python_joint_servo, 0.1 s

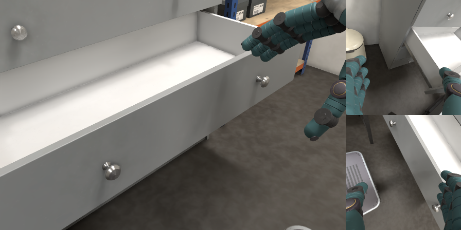R joints 68 54 20 145 -23 -29 -20, 408 -204 177, 46 43 -78, 86 -43 27, 202, tips 0 -119 232, 37 116 235, 0 116 235, -37 116 235. L joints 64 61 17 76 39 46 -20, 690 566 182, 59 -55 -60, -43 -84 34, 202, tips 0 120 232, 37 -117 234, 0 -117 234, -37 -117 234. Torso joints 80. Camera 164 318 486, 61 -53 -59, -66 -75 -2
right.servo_j([1.184, 0.949, 0.358, 2.539, -0.399, -0.501, -0.343])
right.gripper.move(0.202)
right.move_thumb(0.000, -0.119, 0.232)
right.move_index(0.037, 0.116, 0.235)
right.move_middle(0.000, 0.116, 0.235)
right.move_ring(-0.037, 0.116, 0.235)
left.servo_j([1.114, 1.067, 0.288, 1.333, 0.688, 0.800, -0.345])
left.gripper.move(0.202)
left.move_thumb(0.000, 0.120, 0.232)
left.move_index(0.037, -0.117, 0.234)
left.move_middle(0.000, -0.117, 0.234)
left.move_ring(-0.037, -0.117, 0.234)
torso.move(0.080)

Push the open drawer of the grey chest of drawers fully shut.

right.servo_j([0.967, 0.999, 0.219, 2.503, -0.239, -0.571, -0.406])
left.servo_j([1.114, 1.068, 0.288, 1.330, 0.687, 0.804, -0.344])
